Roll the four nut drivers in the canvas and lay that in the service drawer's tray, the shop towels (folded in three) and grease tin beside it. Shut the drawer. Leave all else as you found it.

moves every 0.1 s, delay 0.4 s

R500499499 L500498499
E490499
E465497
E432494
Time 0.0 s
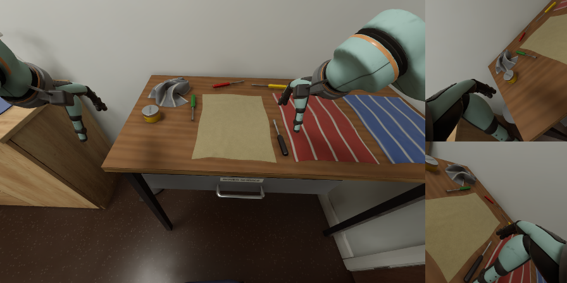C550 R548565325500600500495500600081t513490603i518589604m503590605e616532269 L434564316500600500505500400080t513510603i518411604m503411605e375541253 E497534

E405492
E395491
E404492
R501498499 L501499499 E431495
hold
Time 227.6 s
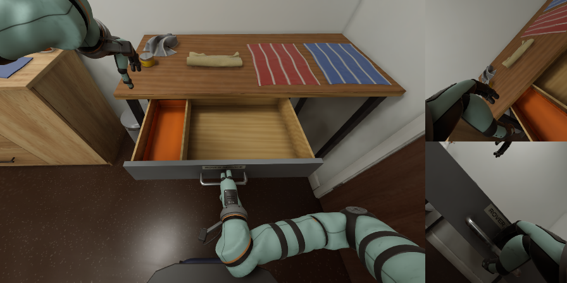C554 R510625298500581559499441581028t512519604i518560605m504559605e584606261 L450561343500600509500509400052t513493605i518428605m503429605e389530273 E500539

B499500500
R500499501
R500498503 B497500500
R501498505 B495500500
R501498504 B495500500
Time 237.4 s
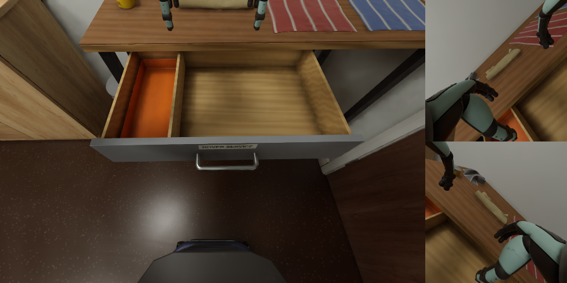C563 R522541342493600503500497600065t512500604i518578605m503578605e588521281 L479541342507600504500504400065t513500605i518422605m503422605e413521282 E500539

R500501495501500500500e500511505 L500501496e500512506
R500495495 L500495496e501503502
L500495496e501499500
hold
L500501500500500500500
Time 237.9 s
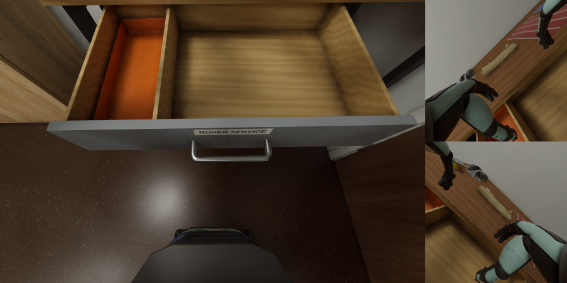C569 R522529330493600505500495600065t512500604i518578605m503578605e590510274 L479529330507600505500505400065t513500605i518422605m503422605e411510275 E500539

hold
E501506
E501527
E500557
E500585
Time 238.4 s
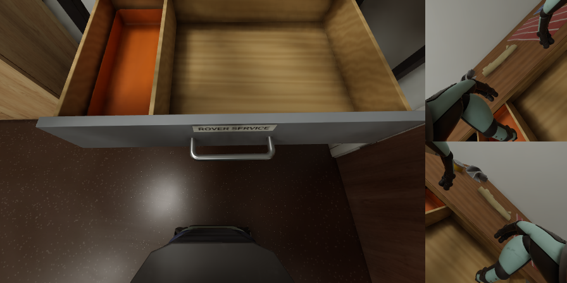C570 R522527329493600505500495600065t512500604i518578605m503578605e590509274 L479527330507600505500505400065t513500605i518422605m503422605e411509274 E500539

E500597
E500588
E500560
hold
hold
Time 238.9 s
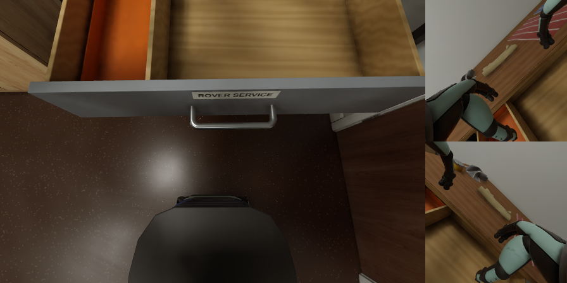C584 R522524335493600505500495600065t512500604i518578605m503578605e590505279 L479524335507600505500505400065t513500605i518422605m503422605e411505280 E500553

hold
hold
hold
hold
hold
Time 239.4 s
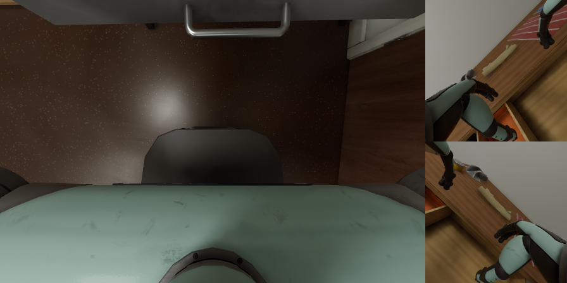C599 R522521342493600505500495600065t512500604i518578605m503578605e590503286 L479521342507600505500505400065t513500605i518422605m503422605e411503287 E500569

E500487
E500460
E500426
E500396
E500377
E500374
E500387
E500416
